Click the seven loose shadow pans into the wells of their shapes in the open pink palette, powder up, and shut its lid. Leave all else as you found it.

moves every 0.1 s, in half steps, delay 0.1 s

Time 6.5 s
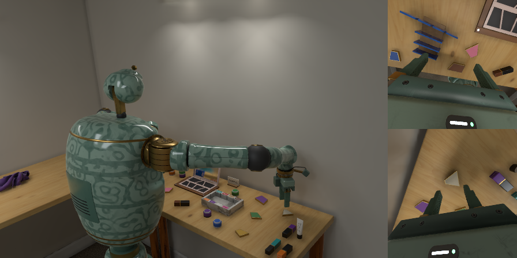C518 R586699570499600500507500400053e546619516 L437685648499600500574500432110e373617679

R504524501
R499508502
hold
hold
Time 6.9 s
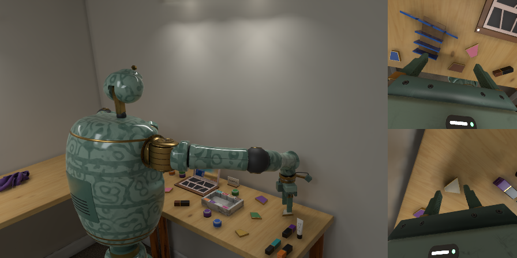C518 R587702570500600500506500400053e546621517 L436685648499600500574500432110e373617679

hold
R500504500
R499508502
R499510502
R502510501
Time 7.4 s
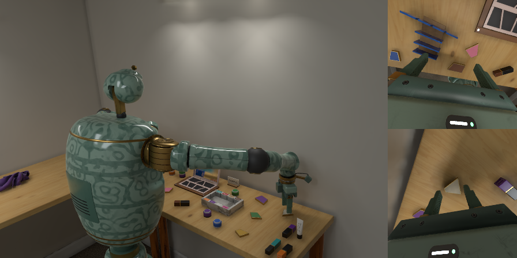C518 R587704570500600500506500400053e546621518 L436685648499600500574500432110e373617679

R502510501
R499510502501500498500
R499510502
R500510500
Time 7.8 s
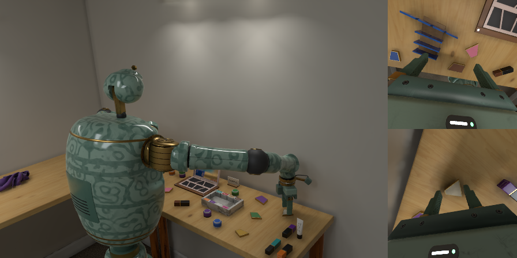C518 R587707570500600500506500400053e546623519 L436685648499600500574500432110e373617679

R500510500
R500512500
R500512500
R498510499
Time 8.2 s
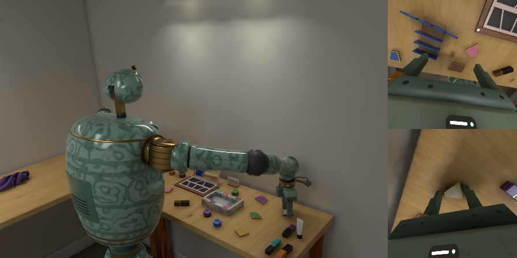C518 R588709571500600500506500400053e546625520 L436685648499600500574500432110e373617679

R498510499
R500498500
hold
hold
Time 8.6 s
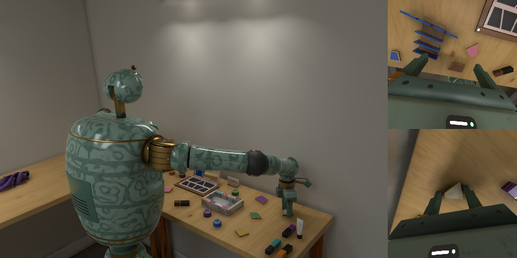C518 R588709571500600500506500400053e546625520 L436685648499600500574500432110e373617679

R499500497
hold
hold
R498494499 L498502493500486500460
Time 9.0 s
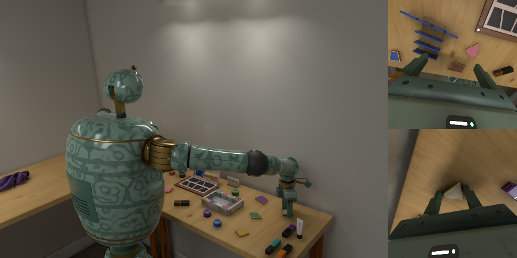C518 R587710571500600500506500400053e546625520 L436685648499600500574500432110e373617679

R496488499499502502500 L496504486500468500460
L495506484500448500460
R499496497500500500460 L494506486500430500500
R498500499500500500460 L493506487500420500500
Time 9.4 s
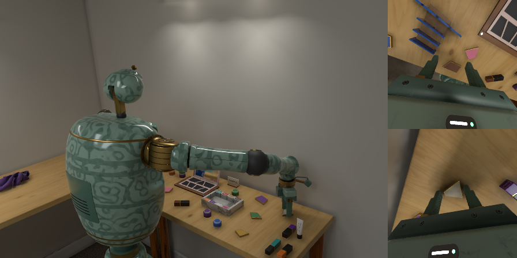C518 R587708570500600500505500400050e546624519 L436686645499600500590501456053e373619679

R498498499500500500460 L495504488500414500500
L496504486500412500500
R500496500 L494506486500412500500
R500480500 L493506487500414500500
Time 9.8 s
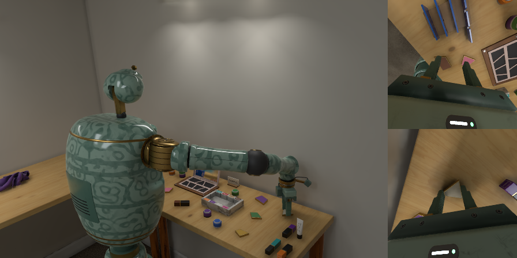C518 R587708570500600500505500400040e546624519 L435687643499600500598501518053e373624679

R497458503 L495504488500412500500
R480436517500502500500 L496504486500412500500
R460428534500506500500 L496506486500412500500
R435448555500514500500 L493506487500412500500
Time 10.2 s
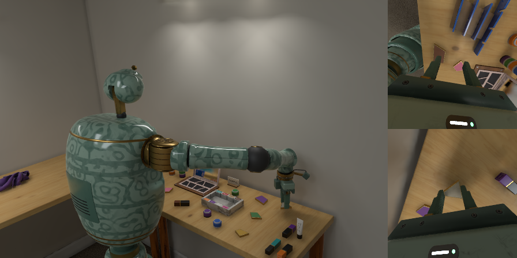C518 R583696574500600500504500400040e546618517 L434689640499600500561501579053e372632677

R415474570501520498500 L493506487500412500500
R406492580501524498500 L495506488500412500500
R405496581501524498500 L495506488500412500500
R406500580503524499500 L495506488500414500500
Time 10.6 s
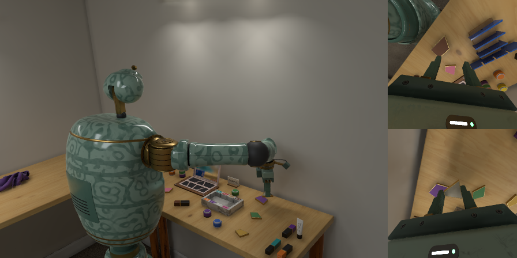C518 R567693588502600500489500401040e547616521 L433690637499600499508501600053e372636676

R406498580503526499500 L495506488500412500500
R404500579503526499500 L496506486500412500500e500516494
R404498579501524498500 L495508488500412500500e505504497
R407498578501524498500 L495508488500412500500e504500501
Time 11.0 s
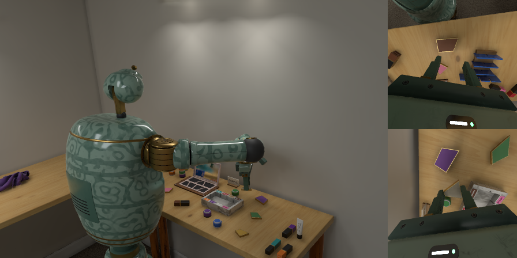C518 R547693605504600500471501404040e545618534 L432691635500600499447500585053e371641674

R406500580503526499500 L495508488500412500500e503502499
R406500580503526499500 L497506489500412500500e503502499
R406498580503526499500 L495508488500412500500e503502499
R405498577503524499500 L495508490500412500500e502500501
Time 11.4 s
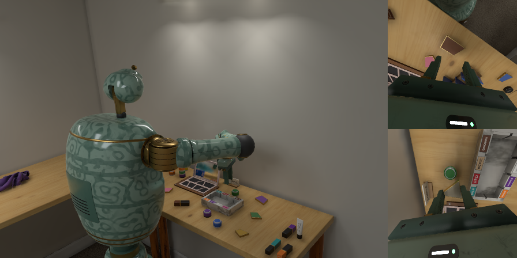C518 R527693622505600500454502411040e539620551 L431693632500600500406500535053e372642674

R405498577503524499500 L497508491500412500500e504500501
R405500577503524497500 L497510491500412500500e503504499
R407504576503524497500 L497510491498414499500e501506498
R418520569503518499500 L497512491498418499500e501504498
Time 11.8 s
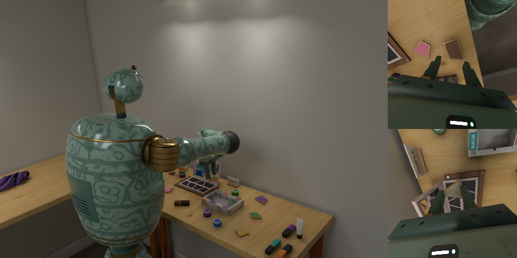C518 R507693639507600500439504421040e527623570 L431695631500600500404500471053e373642673

R432538556503512499500 L497516491500424500500e500514494
R460544534 L498524493500448500500e495522490
R484542512 L498530493500474500500
R499526502 L499520496
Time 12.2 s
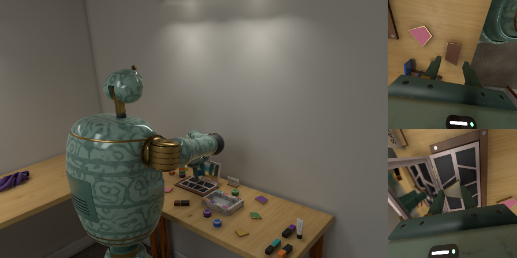C518 R495701649508600500433506426040e513628582 L430700629500600500427500431053e372645672

R503510499 L499508497
L498500499
hold
hold
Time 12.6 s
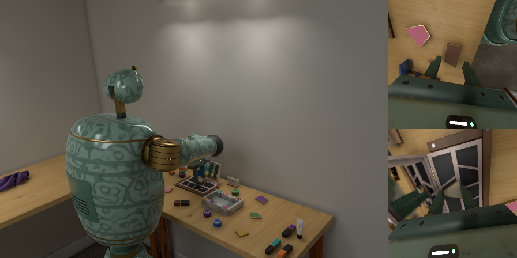C518 R495703649508600501433506426040e512630582 L430702629500600500428500430053e372647671

hold
R509504505
R516508509
R513510506
R503508503
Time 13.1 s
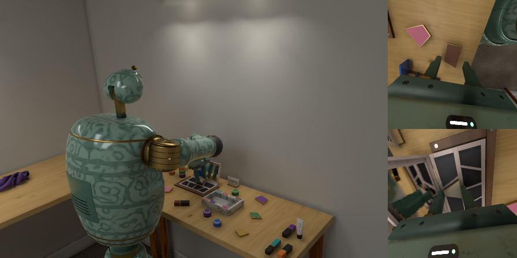C518 R497704650508600501433506426040e511631583 L430702629500600500428500430053e372647671

R498506499
R498504499
R496502501
R493502502
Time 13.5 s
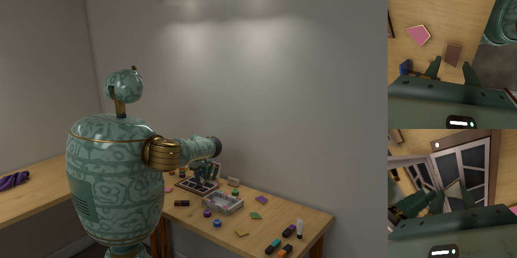C518 R497706651508600501433506426040e510632583 L430702629500600500428500430053e372647671

R492500500499502502500
R494500500503502505500
R498502499505500506500
R503502499504500508500
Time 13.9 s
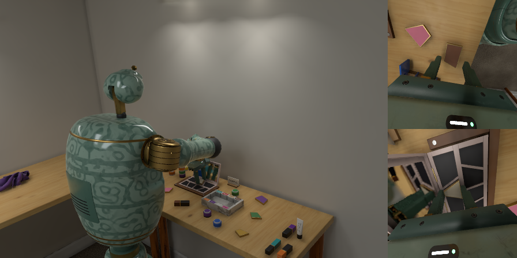C518 R496706651506600501432505427040e510632583 L430702629500600500428500430053e372647671

R501500498503500505500
hold
hold
hold
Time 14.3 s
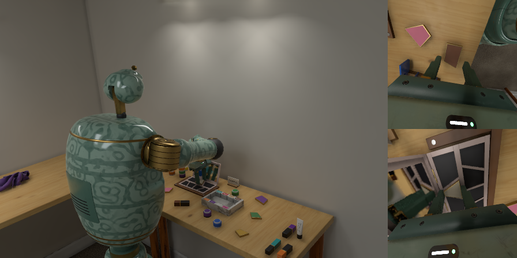C518 R496707651503600503432505427040e511633581 L430702629500600500428500430053e372647671

R500500500500500500510
R500498500500500500504
hold
hold
hold
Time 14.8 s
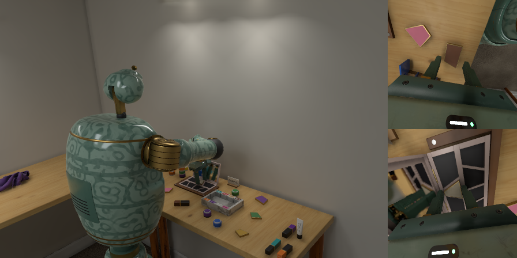C518 R496706651503600503432505427044e511633582 L430702629500600500428500430053e372647671

R501498498
R501494498
R500488500
R498486499499500502500
R499490497497500503500
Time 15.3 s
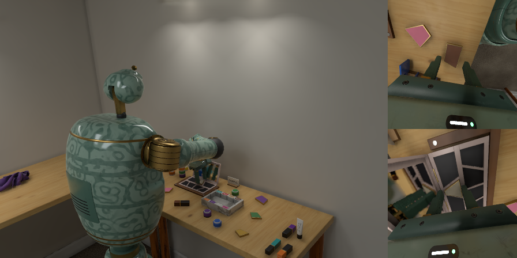C518 R496705651503600503432504427044e512632581 L430702629500600500428500430053e372647671

R499494497497500501460
R498498499500500500460
R500504500500500500477
R501508498
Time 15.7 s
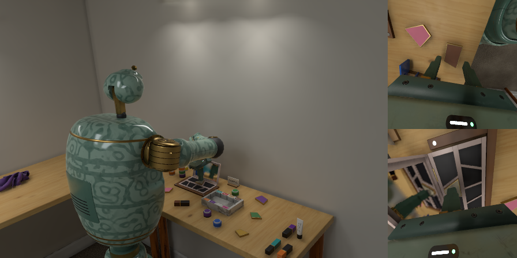C518 R496704651502600502432503427000e512632582 L430702629500600500428500430053e372647671

R501516498
R501526498
R498524499
R499524497
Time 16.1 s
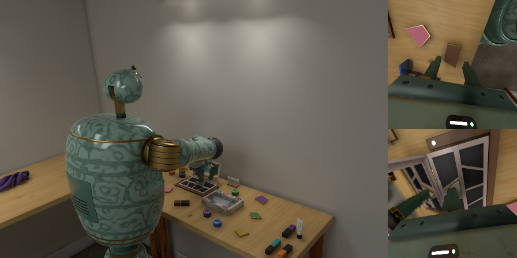C518 R496706651502600502432503427000e511633582 L430701628500600500428501430053e372647671

hold
hold
hold
L501502503
L501508503
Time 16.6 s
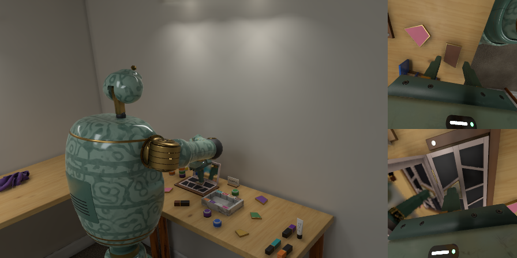C518 R496706650502600502432503427000e511633582 L430702628500600500428500430053e372647671

L501512503
L501512503
L501510503
L503510503
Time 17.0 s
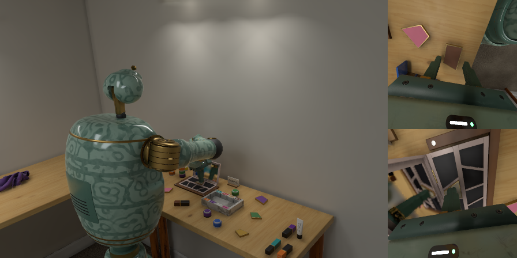C518 R496706650502600502432503427000e511633582 L430704629500600500428500430053e371648671

L503512503
L502512501
L500510500
L499510502
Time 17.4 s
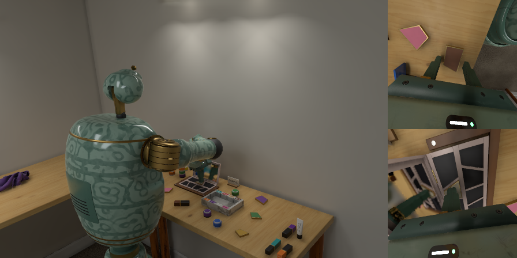C518 R496706650502600502432503427000e511633582 L430707629500600500428500430053e371649670

L501512503
L501512503
L501512503498500499500
L501512503
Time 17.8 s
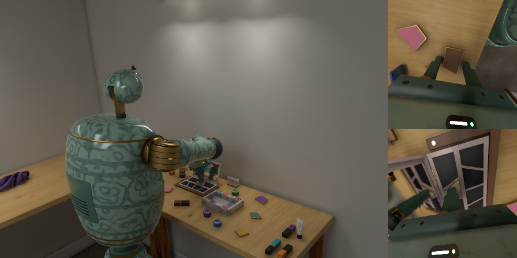C518 R496706650502600502432503427000e511633582 L430709629500600500428500430053e371650670

L501512503e502498501
L502510501e506496502
R501502503 L502500501e501502498
hold
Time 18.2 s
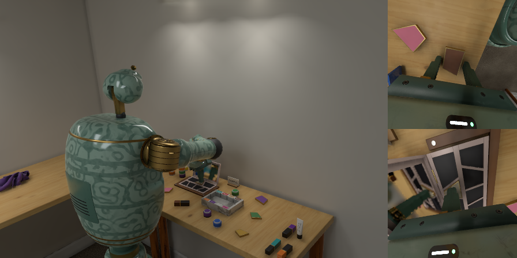C518 R496706651502600502432503427000e511633582 L430710629500600500428500430053e371649670

hold
hold
hold
hold
R499480497 L500496500
